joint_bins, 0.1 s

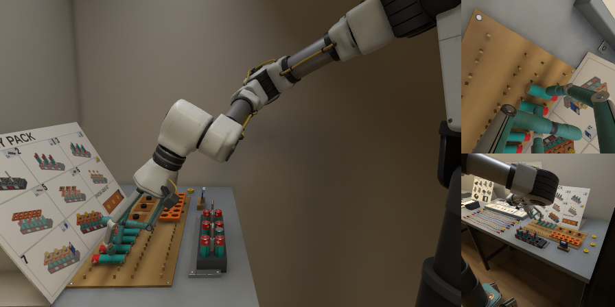R joints 57 48 -95 112 29 -65 80, 585 -179 44, 46 0 -89, 89 1 46, 49, tips 0 53 154, 18 10 199, -17 10 200. Torso joints 518. Base. Camera 405 304 351, -8 -98 -21, -100 7 5

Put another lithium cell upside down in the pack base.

127 127 125 124 126 131 130 72 128 128 128 128 128 128 128 128 128 129 128 128 128
